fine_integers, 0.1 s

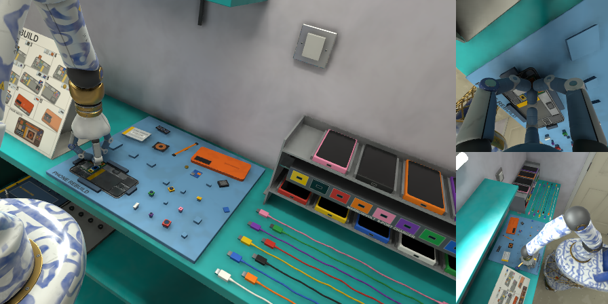R 420 166 824, 0 0 -100, 50 -86 0, 4, tips 0 -10 132, 9 5 133, -8 5 133. Base. Camera -34 -390 1375, 76 30 -57, 47 -87 17
41958,16632,82359,30318,8188,24,390,0,-1026,13240,902,519,13263,-782,479,13297,0,0,0

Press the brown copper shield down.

41854,16553,81935,30318,8189,29,0,0,-626,13240,502,219,13263,-406,246,13290,-8,12,0
